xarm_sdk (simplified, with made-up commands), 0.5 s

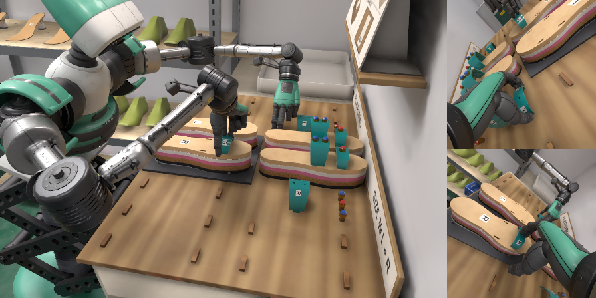R 493 -44 118, 0 3 -100, 2 100 3, 78, tips 15 0 124, 23 93 125, 6 93 125, -10 41 66, -22 40 59. L 608 236 35, -1 1 -100, 0 100 1, 65, tips 15 -6 125, 24 -86 126, 7 -86 125, -10 -43 56, -22 -42 51. Base. Camera 666 -846 581, -18 84 -51, 98 21 0
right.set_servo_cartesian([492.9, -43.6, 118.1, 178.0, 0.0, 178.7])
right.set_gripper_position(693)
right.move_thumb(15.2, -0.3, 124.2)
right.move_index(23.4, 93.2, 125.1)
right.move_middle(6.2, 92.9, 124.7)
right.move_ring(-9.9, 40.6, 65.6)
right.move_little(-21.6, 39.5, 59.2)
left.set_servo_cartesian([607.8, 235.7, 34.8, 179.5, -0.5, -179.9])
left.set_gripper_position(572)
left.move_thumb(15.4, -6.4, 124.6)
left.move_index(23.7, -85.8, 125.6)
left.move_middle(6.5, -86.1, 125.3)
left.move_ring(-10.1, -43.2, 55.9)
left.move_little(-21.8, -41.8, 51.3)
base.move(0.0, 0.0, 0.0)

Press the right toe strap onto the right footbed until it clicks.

right.set_servo_cartesian([492.7, -45.1, 105.4, 180.1, -0.7, 178.9])
right.set_gripper_position(697)
right.move_thumb(15.3, -0.3, 124.2)
right.move_index(24.2, 93.5, 125.0)
right.move_middle(6.4, 93.3, 127.4)
right.move_ring(-9.9, 40.6, 65.5)
right.move_little(-21.3, 39.5, 58.9)
left.set_servo_cartesian([608.9, 235.6, 34.1, 179.5, -0.6, -179.9])
left.set_gripper_position(440)
left.move_thumb(17.8, -35.1, 121.3)
left.move_index(22.4, -70.2, 124.6)
left.move_middle(6.2, -71.5, 122.5)
left.move_ring(-10.2, -43.5, 55.6)
left.move_little(-21.2, -41.0, 52.0)
